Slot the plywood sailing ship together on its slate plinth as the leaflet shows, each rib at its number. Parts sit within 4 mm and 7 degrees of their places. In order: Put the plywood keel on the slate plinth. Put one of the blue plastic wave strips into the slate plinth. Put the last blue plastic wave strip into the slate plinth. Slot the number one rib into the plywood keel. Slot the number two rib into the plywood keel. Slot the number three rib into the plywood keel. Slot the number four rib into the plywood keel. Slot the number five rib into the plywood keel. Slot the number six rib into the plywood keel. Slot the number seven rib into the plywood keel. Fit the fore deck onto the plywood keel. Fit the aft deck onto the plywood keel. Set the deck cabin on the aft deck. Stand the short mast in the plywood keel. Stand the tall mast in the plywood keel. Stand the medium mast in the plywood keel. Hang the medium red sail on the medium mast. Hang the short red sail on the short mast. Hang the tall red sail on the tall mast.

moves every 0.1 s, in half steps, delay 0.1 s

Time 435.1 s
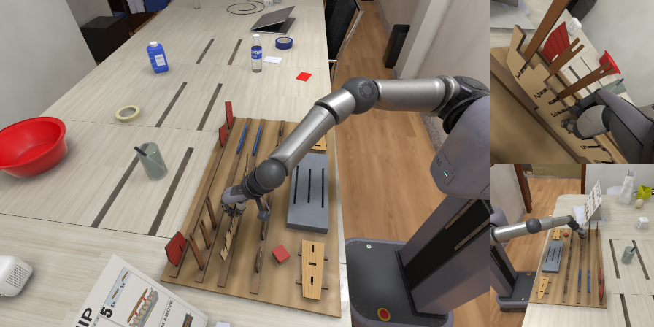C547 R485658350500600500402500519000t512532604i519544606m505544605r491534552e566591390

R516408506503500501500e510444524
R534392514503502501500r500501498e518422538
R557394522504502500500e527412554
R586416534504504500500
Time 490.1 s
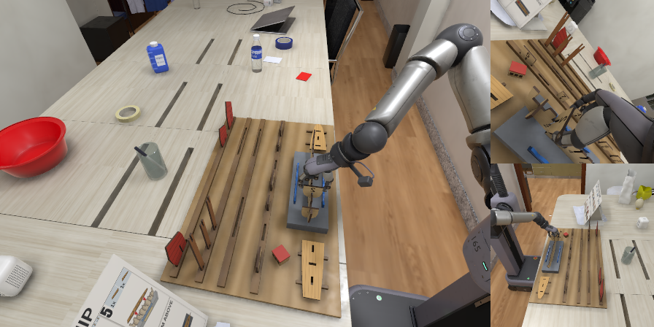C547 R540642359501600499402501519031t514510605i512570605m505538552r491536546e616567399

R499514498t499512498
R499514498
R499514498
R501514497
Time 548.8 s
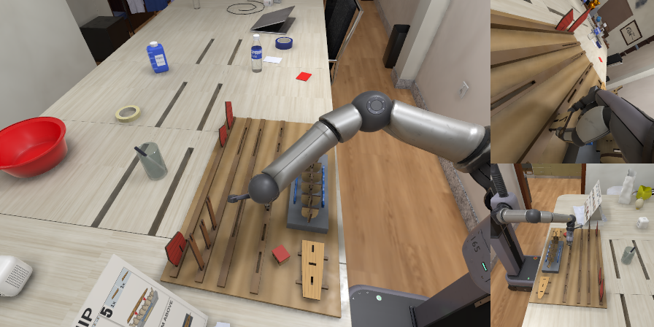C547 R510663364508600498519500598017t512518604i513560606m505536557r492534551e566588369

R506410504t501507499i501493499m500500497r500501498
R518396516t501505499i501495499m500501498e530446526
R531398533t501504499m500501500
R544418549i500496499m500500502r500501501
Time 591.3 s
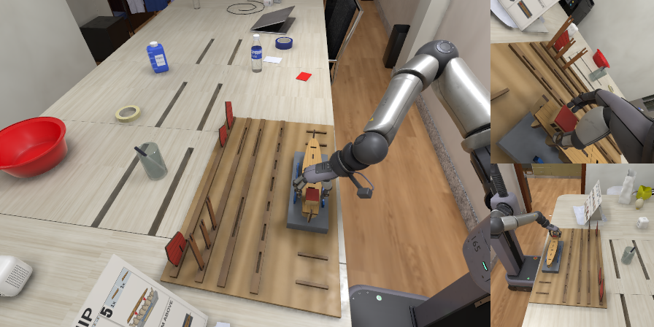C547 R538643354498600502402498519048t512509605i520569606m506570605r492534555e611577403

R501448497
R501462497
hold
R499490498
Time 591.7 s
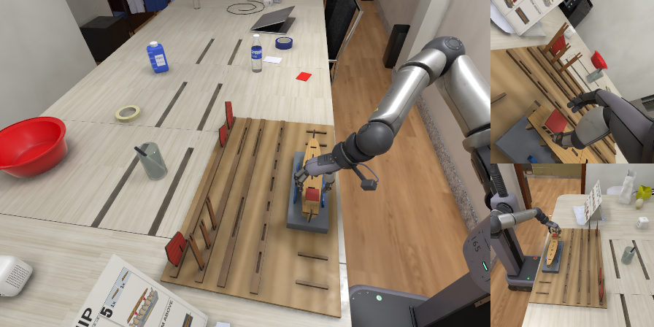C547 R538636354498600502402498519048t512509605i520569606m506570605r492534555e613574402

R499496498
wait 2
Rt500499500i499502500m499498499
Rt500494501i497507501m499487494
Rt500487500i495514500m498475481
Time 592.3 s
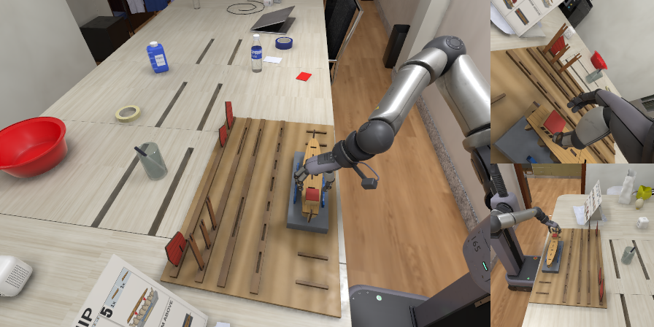C547 R538635354498600502402498519048t512509605i520570606m506570605r492534555e613574402

Rt501483499i495516498m500472467
Rt500486498i495512497m501480468
hold
hold
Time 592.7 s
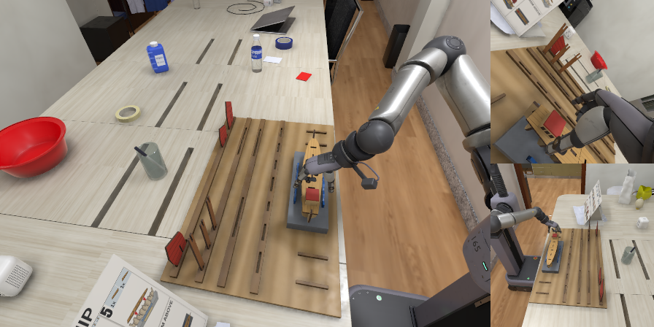C547 R538635354498600502402498519057t513493604i515586605m505539574r492534555e613574402

Rm500499495
Rt500499500m500500495
B500501499
B503507494
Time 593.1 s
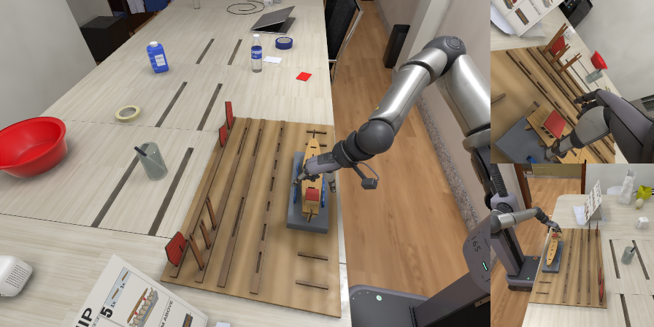C547 R538635354498600502402498519060t512490603i513589604m505537564r492534555e613574402

B508519486
B513533477
B517544469
B521551463
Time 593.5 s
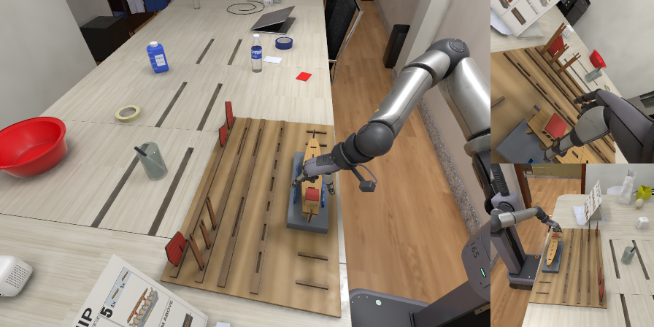C547 R537635351498600501403498523061t512489603i513589604m505537562r492534555e613574396

B523554460
B523555459
B522553461
B520548464
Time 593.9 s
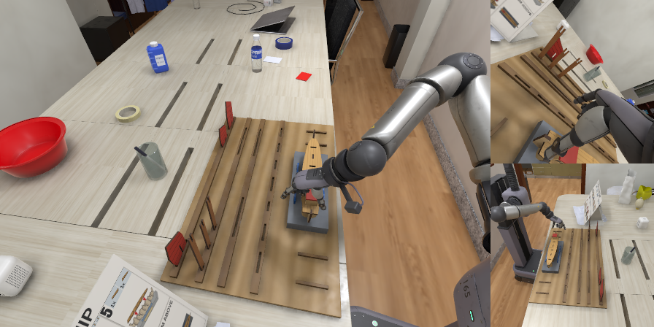C547 R529635342499600502406498535061t512489603i513589604m505537562r492534555e611574377

B517540470
B512530478
B507517488
hold
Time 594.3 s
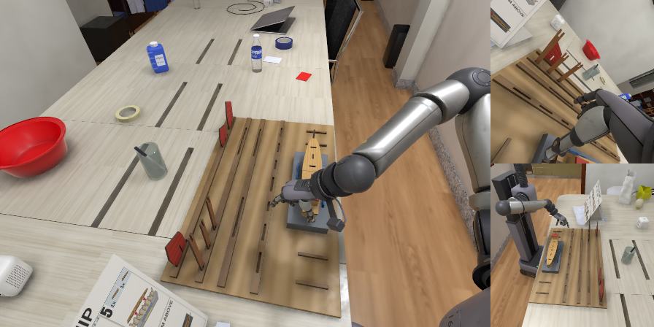C547 R522635335499600502410498543061t512489603i513589604m505537562r492534555e607574363

hold
hold
hold
hold
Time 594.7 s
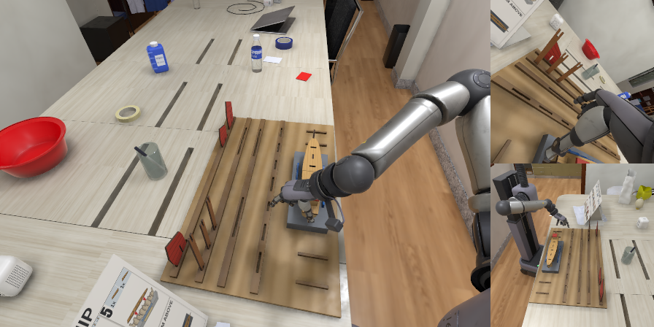C547 R522635336499600502410498544061t512489603i513589604m505537562r492534555e607574363

hold
hold
hold
hold
R497500497t500502501i500498501
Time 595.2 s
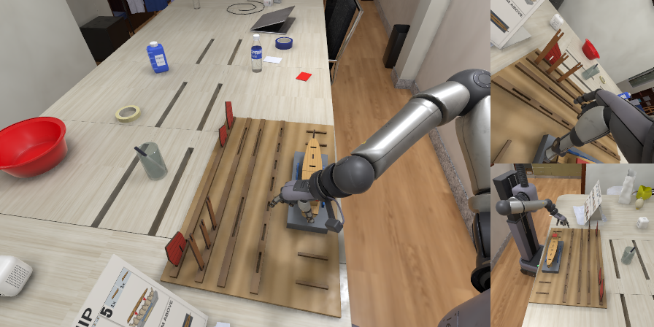C547 R522635335499600502410498544061t512489603i513589604m505537562r492534555e607574362

R482502494498506501500t500511502i500485502
R466504492496514502500t500513501i500483501
R450508488493526505500t500513500i500487500
R440510486490538506500t500510500i500491500
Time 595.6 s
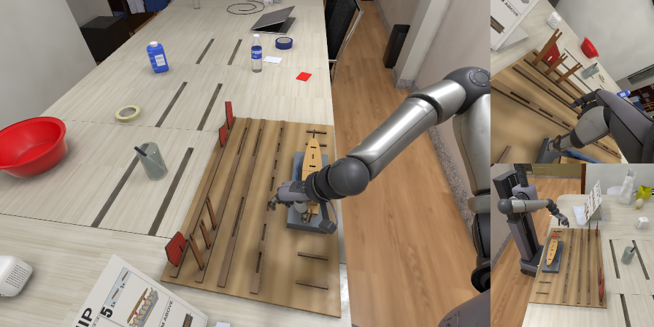C547 R519636334498600501412498548042t512500605i513574605m505537562r492534555e604573362

R433512485485550511500t500510500
R427516485484558513500t500504500i500493500
R425518486485564515500t500502500i500498500
R423520487485566517500t500502500i500496500
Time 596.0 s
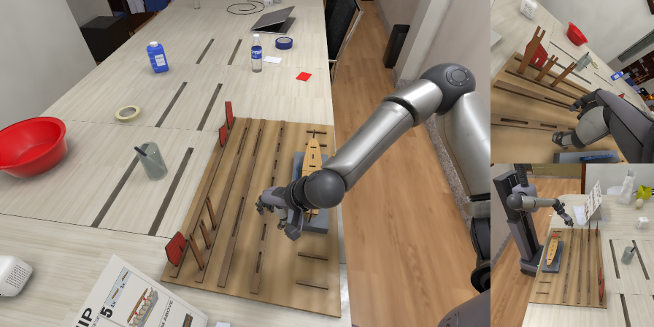C547 R508638332492600494429499570029t512510605i513566605m505537562r492534555e590568358

R423522487487566521500t501510499i501491499m500500498r500500499e402512463
R424524488490566522500t500501500i500499500m500500501r500500501
R426528490490566522500t500499500i500504500m500500501
R426530490492566523500r500500501
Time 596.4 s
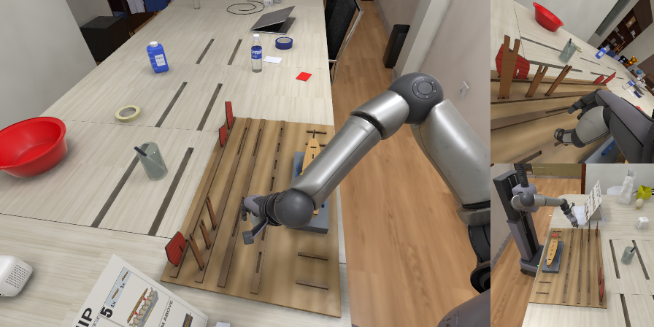C547 R495642331479598492460499592023t513514604i513562605m505537562r492534555e573569351

R427532491495566524500t500499500
R430534492497564523500
R436534496498558520500e424546447
R443534498501550517500e438548454
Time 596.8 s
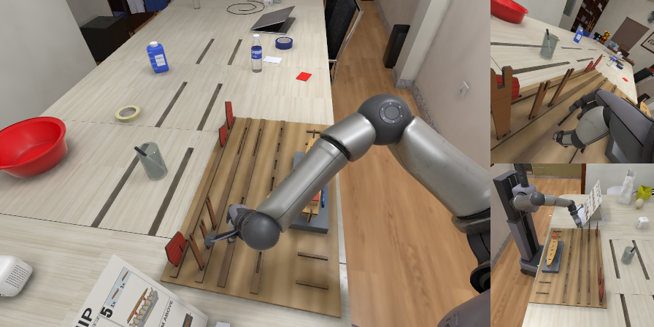C547 R482647330466594499496500600027t513512605i513567605m505537563r492534556e559574343

R451532501502538514500
R458530502502526510500
R470520502
R485510500
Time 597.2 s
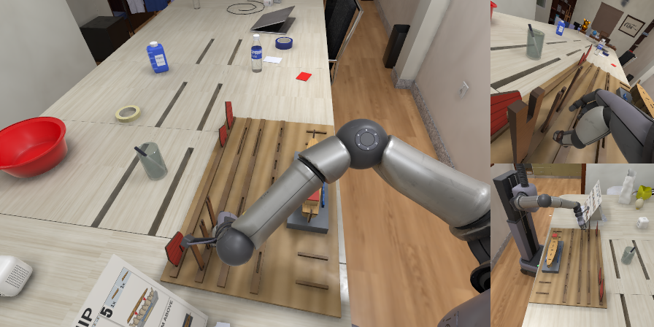C547 R474653330460591507517500599027t513512605i513567605m505537563r492534556e549581335

R496502500501502502500
hold
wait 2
R491506499t500506500i500495500
R480512500501500502500
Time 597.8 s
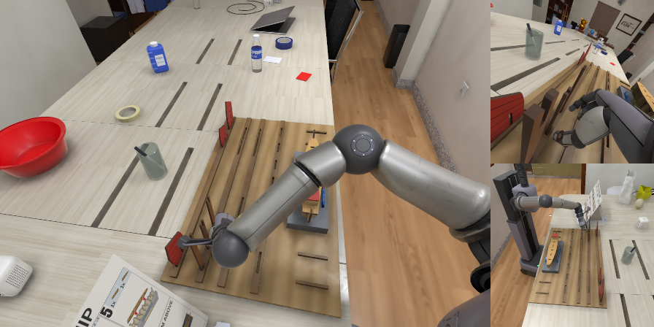C547 R473654331459591508519500598027t513512605i513567605m505537563r492534556e547583334

R475516502i500495500
R475516502t500505500i500495500
Rt500504500i500495500
Rt500504500i500495500
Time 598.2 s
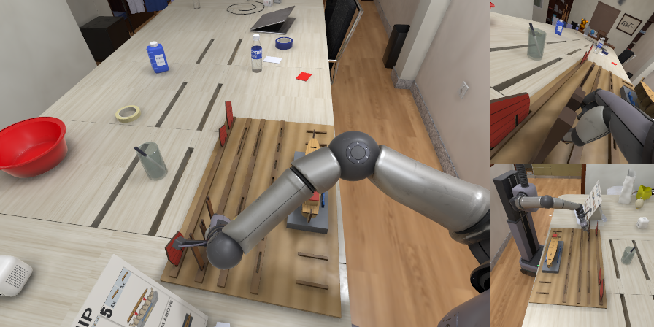C547 R469656331459591508519500598019t513518605i513561605m505537563r492534556e545585332

R497500499t500505500i500495500
Rt500505500i500495500
Rt500505500i500495500
Rt500505500i500494500
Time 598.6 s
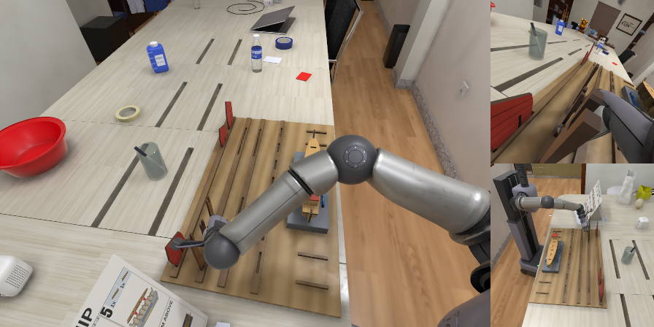C547 R468657331458591508519500598010t513523605i513555606m505537563r492534556e545586331

Rt500505500i500494500
Rt500504499i500496499
Rt500508497i501492497m500500498r500500498
Rt501511496i502490496m500500497
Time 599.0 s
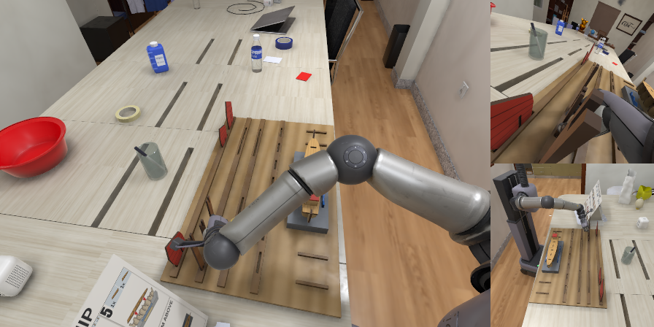C547 R468657331458591508519500598007t513525605i513552606m505537563r492534556e545586331

R502488499r500500497
R502468499500498500500t501512497i502489497m500500497
R502444499500492500500m500500497r500500498
R505420502500484500500t501511497r500500498e530454524
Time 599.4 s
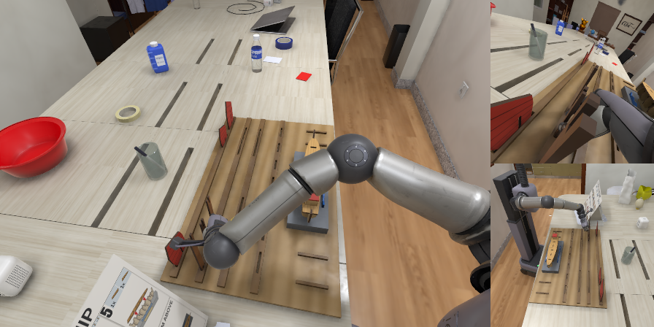C547 R468655331458591508519500598006t513526604i513552606m505537560r492534553e545585331

R513410505500474500500e547446539
R527412513500464500500m500500497r500500498
R545422525500454500500
R567436537500446500500i501488496r500500498
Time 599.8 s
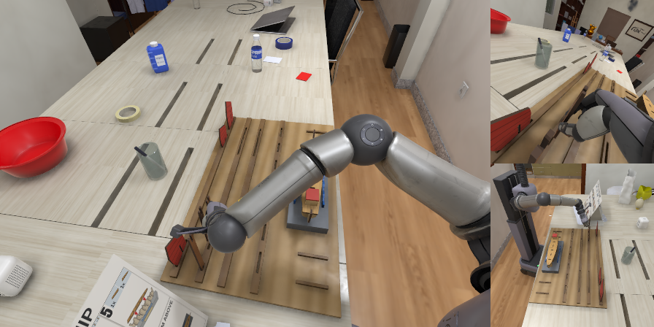C547 R469642332458591503506500600006t513526605i513552606m505537557r492534551e551577336

R589454547500440500500m500500498r500501498
R605470554500434500500e660492604
R613482557500432500500
R615488558500430500500m500501499r500501499
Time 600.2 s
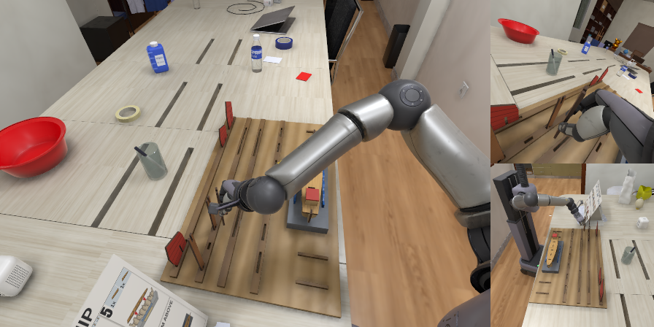C547 R482634339459591489474500597006t513526605i513552606m505537554r492535549e571571351

R615492558500430500500
R615492558500430500500
R614494556500430500500
R613492557500430500500
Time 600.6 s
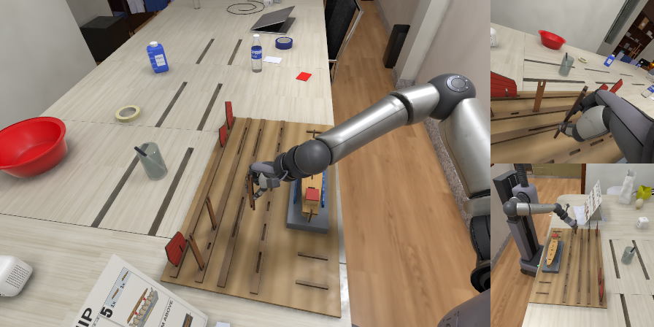C547 R501632349467591474439500579006t513526605i513552606m505538553r492536548e601578364

R609492554500430500500
R604492552501432502500
R596494544501438502500
R586496536501446502500
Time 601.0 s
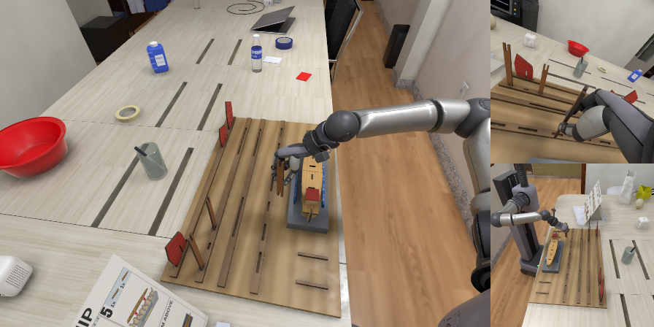C547 R520631359479591463414500551006t513526605i513552606m505538553r492536548e624595365

R580496525500456500500
R579496517500464500500
R569498510502472499500
R554502504502482499500
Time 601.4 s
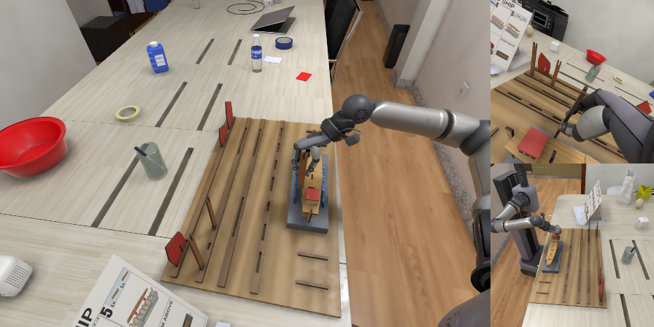C547 R534630364488590459404500527006t513526605i513552606m505538553r492536548e633607362

R532504500
R516504498
hold
hold
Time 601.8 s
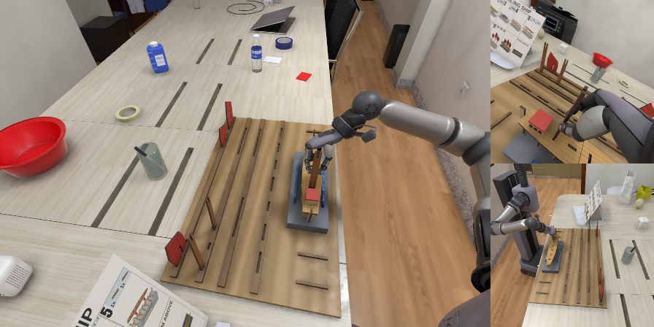C547 R541631365491591459402499519006t513526605i513552606m505538553r492536548e636612360

hold
R499498498
hold
R498496501500502504500
R496496502500504506500
R498498501
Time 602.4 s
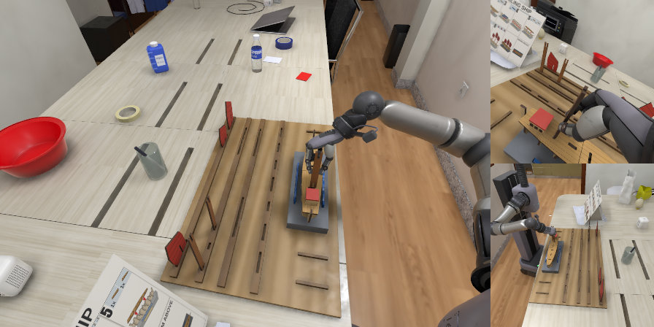C547 R541631365491591459402499519006t513526605i513552606m505538553r492536548e636613359

R497502499
R499504498
R499508498
R499508498
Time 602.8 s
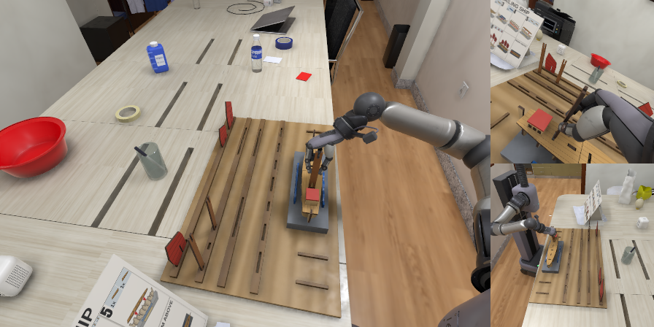C547 R541631365489590459402497521006t513526605i513552606m505538553r492536548e637614359

R499510498
R499508498
hold
R499504498
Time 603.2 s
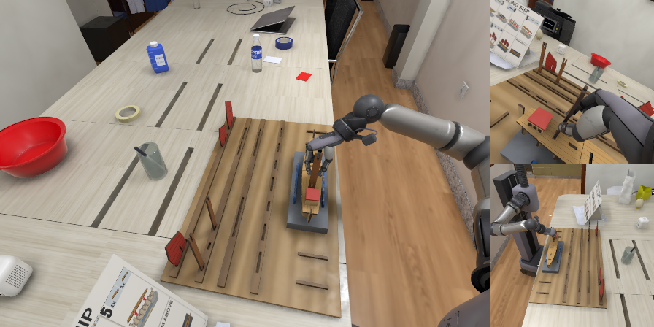C547 R541633365488590459402497521006t513526605i513552606m505538553r492536548e637614359

hold
R499508498500500500500
R499500498
hold
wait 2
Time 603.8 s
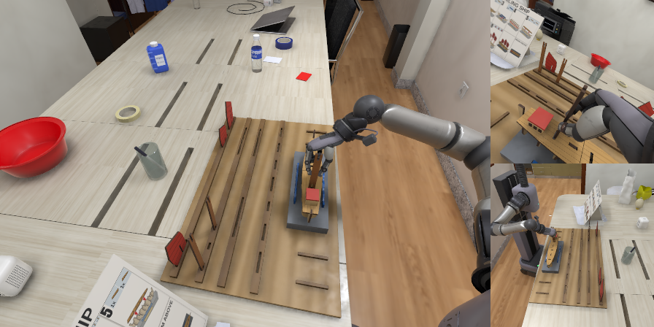C547 R541633365488590459402497521006t513526605i513552606m505538553r492536548e637615359

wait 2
R499492498
R499486498
hold
R497494499t499511497i502488496r500501499
hold
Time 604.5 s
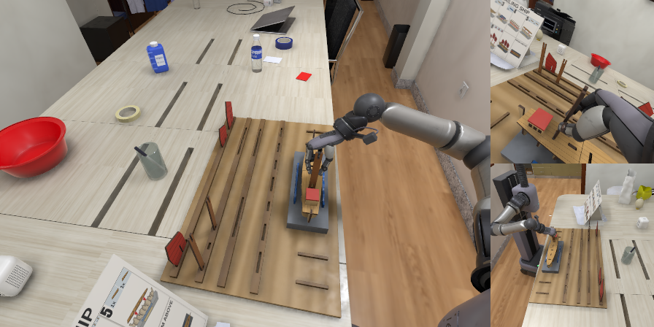C547 R541631365488590459402497521006t513526605i513552606m505538553r492536548e637614359

hold
hold
hold
Rt502511497
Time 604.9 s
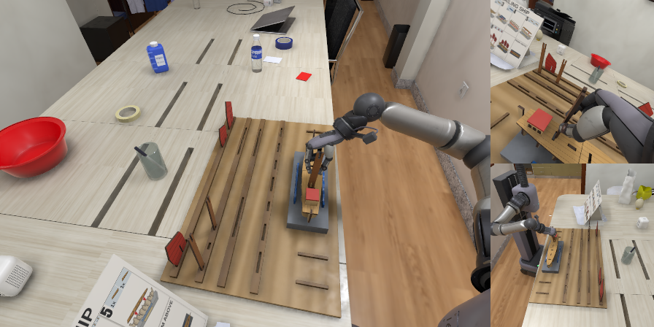C547 R541631365488590459402497521006t511526605i513551606m505538553r492537547e637614359

hold
hold
hold
R498498496499504498500
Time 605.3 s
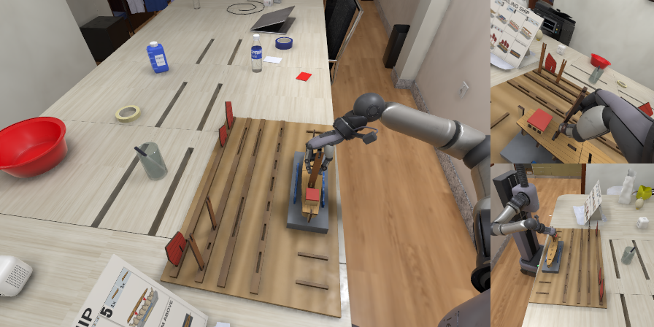C547 R541631365488590459402497521006t512526605i513551606m505538553r492537547e637614359

R498496496497510493500
R498496496496512491500
R498498496
R499502498
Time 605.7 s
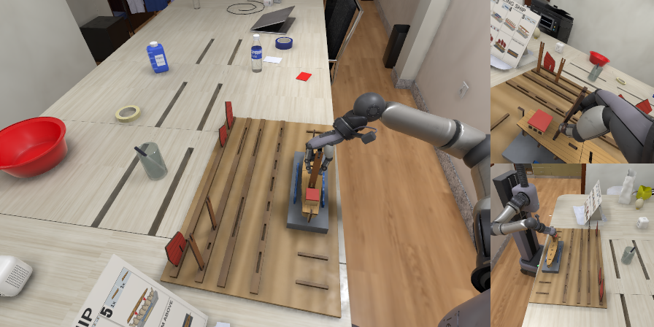C547 R541631365489590458403500524006t512526605i513551606m505538553r492537547e637613359

R499506498
R499508498
R499510498
R499508498t503511497i502489496
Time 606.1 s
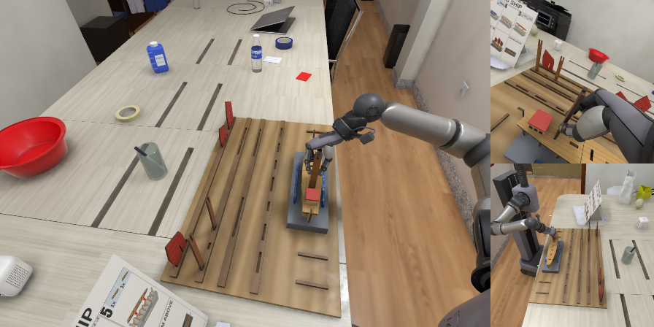C547 R541632365490590458403501526006t512526605i513551606m505538553r492537547e637613359

R499506498
R499504498
hold
R499504498
